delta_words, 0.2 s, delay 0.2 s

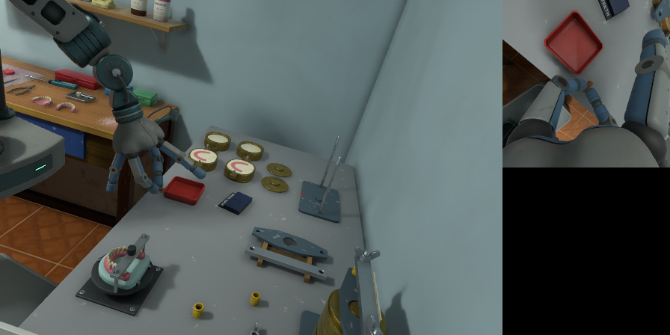R -126 456 712, 43 90 -6, -14 0 -99, 6, tips 0 -12 158, 115 0 146, 0 13 158, -114 0 146. Camera 504, 10 45 88, 98 -22 0

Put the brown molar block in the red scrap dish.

R right 48 up 13 away 49 ccw 10 tipright 2 close 5t500504498i504500497m500494497r500500500
